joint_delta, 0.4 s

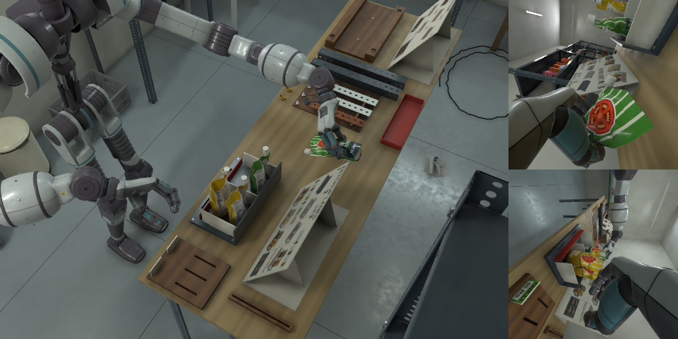R joints 16 70 -26 132 33 -30 -35, 578 -265 196, 84 -14 -52, 17 99 1, 34, tips 21 31 153, 30 85 154, 5 85 154. L joints 53 34 -31 61 103 -46 -111, 921 300 116, 74 -14 -66, -10 94 -31, 52, tips 23 -24 154, 30 -99 155, 6 -95 156. Torso joints 563. Base. Camera 1216 -812 1499, -30 51 -81, 87 50 -1

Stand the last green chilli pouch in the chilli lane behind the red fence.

R500500501501499499501501t500499500i500499500m500499500 L417494605535620527486486t499493499i500503500m500504499 B500500500
